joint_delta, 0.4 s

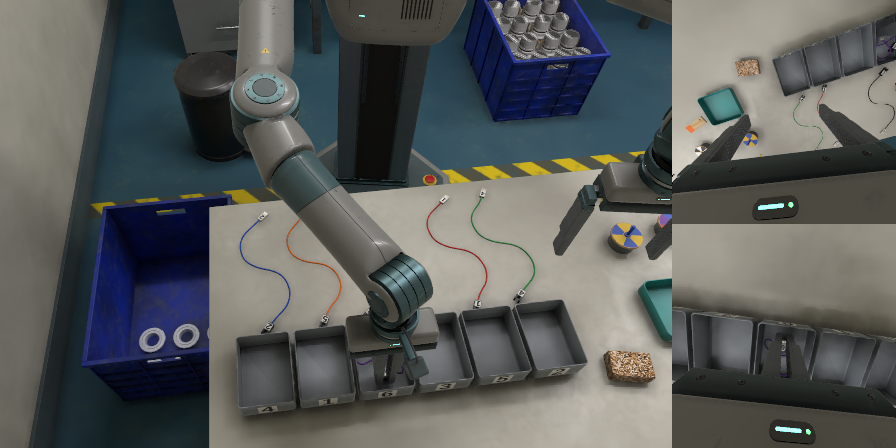R joints 85 0 -95 43 -93 78 -147, 797 -3 23, 10 2 -99, 18 -98 0, 9. L joints 103 45 -91 89 -81 98 -136, 655 312 223, 0 0 -100, 0 -100 0, 128. Torso joints 649. Camera 1101 -78 905, -56 -2 -83, -5 100 1

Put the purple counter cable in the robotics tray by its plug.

R500499500497500501498519
